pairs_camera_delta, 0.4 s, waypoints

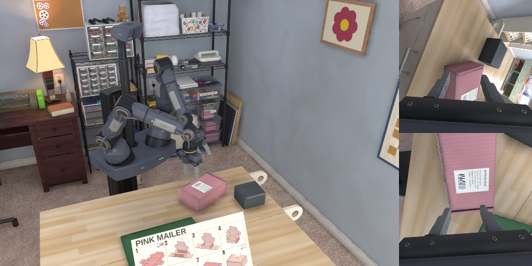R -39 200 1704, 4 91 42, 74 26 -63, 56. L 32 119 1888, 49 87 -7, 54 -37 -75, 60. Base. Camera 1120, 1 -89 -46

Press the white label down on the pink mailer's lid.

R: position x=-46 y=-2 z=-77 rotation rx=-1.9 ry=+1.1 rz=-2.2 grip=+4 | L: position x=+0 y=+0 z=+0 | base forward=+0 left=+0 turn_left=+0.0
